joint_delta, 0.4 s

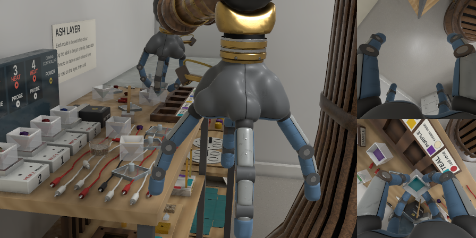R joints 64 48 -112 125 32 -104 -22, 496 -199 108, 14 -17 -98, 10 98 -15, 53, tips 0 -37 178, 35 0 178, 0 36 178, -35 0 178. L joints -5 51 96 114 -52 -100 -18, 335 654 139, 0 0 -100, 0 -100 0, 195, tips 0 110 179, 110 0 179, 0 -110 179, -110 0 179. Torso joints 481. Camera 407 1224 399, 2 -96 -27, -100 -2 3

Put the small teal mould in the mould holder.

R488466454501450480569485t500505498i494500497m500493498r506500497 L499500500501500500500500
